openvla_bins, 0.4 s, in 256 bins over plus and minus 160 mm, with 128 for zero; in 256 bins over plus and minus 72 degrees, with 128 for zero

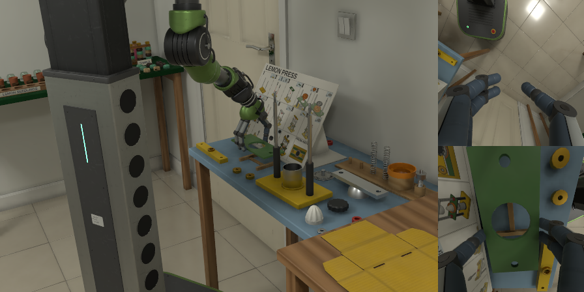R 119 -12 1808, 8 93 35, -85 25 -47, 78, tips 0 -47 145, 12 48 147, -12 48 147. L -400 -329 1960, 7 93 36, -87 -13 48, 32, tips 0 25 146, 12 -24 146, -12 -24 146. Base. Camera 732, -7 -93 -37

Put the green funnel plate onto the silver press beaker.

94 100 113 127 114 122 127 128 128 128 128 128 128 128 128 128 128 128 128 128 128 128 65 128 128 128 128 128 128 128 128 128 128 128 128
